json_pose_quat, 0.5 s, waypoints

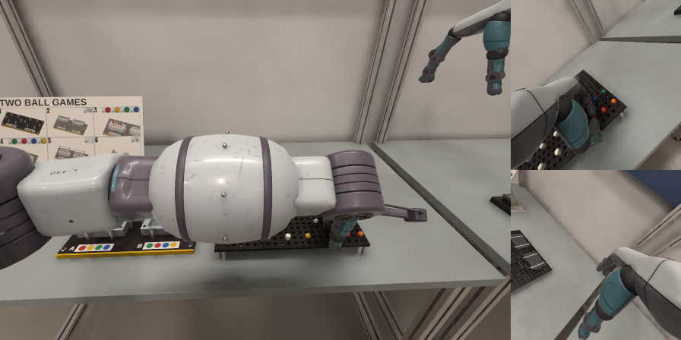R 602 -676 1138, 0 0 -100, 100 0 0, 119, tips 21 -14 152, 30 130 154, 6 130 155. L 548 -349 832, 1 -2 -100, -82 57 -2, 0, tips 24 -44 133, 27 -73 135, 9 -55 92. Base. Head -23 31. Camera 263 -35 1243, 79 -34 -52, -39 -92 0
{"right": {"position": [0.602, -0.676, 1.138], "rotation": [0.000, 0.707, 0.707, 0.000], "gripper": 0.119, "thumb": [0.021, -0.014, 0.152], "index": [0.030, 0.130, 0.154], "middle": [0.006, 0.130, 0.155]}, "left": {"position": [0.548, -0.349, 0.832], "rotation": [0.001, -0.465, 0.885, -0.013], "gripper": 0.000, "thumb": [0.024, -0.044, 0.133], "index": [0.027, -0.073, 0.135], "middle": [0.009, -0.055, 0.092]}, "base": [0.000, 0.000, 0.000], "head": [-0.405, 0.544]}

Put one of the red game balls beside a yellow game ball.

{"left": {"position": [0.551, -0.345, 0.853], "rotation": [0.004, -0.465, 0.885, -0.010], "gripper": 0.001, "thumb": [0.024, -0.045, 0.132], "index": [0.027, -0.071, 0.134], "middle": [0.009, -0.054, 0.085]}}
